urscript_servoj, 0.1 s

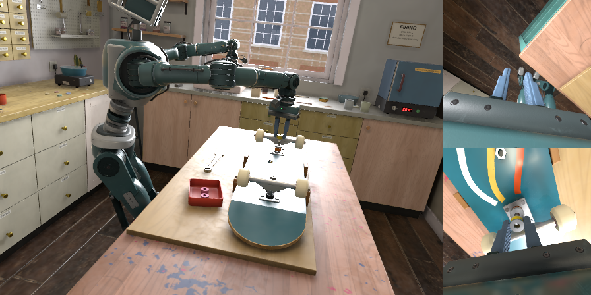R joints 99 39 -103 66 -80 86 -28, 579 -298 144, 0 0 -100, -80 60 0, 24. L joints 100 51 -86 80 -86 103 -147, 519 329 233, -1 0 -100, 5 -100 0, 26. Torso joints 418. Base. Camera 48 -1445 492, 24 91 -32, 97 -22 10
servoj([1.7286, 0.6835, -1.7984, 1.1458, -1.4034, 1.5050, -0.4859]) # right
rq_move(200) # right
servoj([1.7498, 0.8882, -1.4982, 1.3980, -1.4927, 1.8041, -2.5714]) # left
rq_move(195) # left
set_torso([0.418])
set_base([0.000, 0.000, 0.0000])

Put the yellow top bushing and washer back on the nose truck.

servoj([1.7199, 0.6798, -1.7993, 1.1425, -1.4061, 1.4974, -0.4843]) # right
rq_move(255) # right
servoj([1.7498, 0.8885, -1.4982, 1.3988, -1.4932, 1.8037, -2.5710]) # left
